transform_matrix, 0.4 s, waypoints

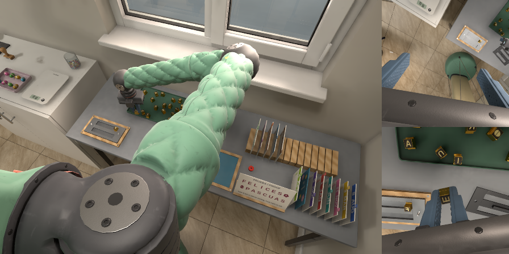R 683 14 872, 0 0 -100, 0 -100 0, 15. L 678 426 1415, 0 0 -100, 0 -100 0, 110. Base. Camera 46 -337 1783, 51 7 -85, 7 -100 -4
right matrix: 1.000 0.003 -0.004 0.683 0.003 -1.000 -0.001 0.014 -0.004 0.001 -1.000 0.872; gripper: 0.015
left matrix: 1.000 0.001 -0.002 0.678 0.001 -1.000 -0.002 0.426 -0.002 0.001 -1.000 1.415; gripper: 0.110
base: 0.000 0.000 0.000

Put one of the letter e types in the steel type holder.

right matrix: 0.831 0.557 -0.003 0.659 0.557 -0.831 -0.005 0.074 -0.005 0.002 -1.000 0.872; gripper: 0.000
left matrix: 1.000 0.000 -0.001 0.678 0.000 -1.000 0.000 0.426 -0.001 0.000 -1.000 1.415
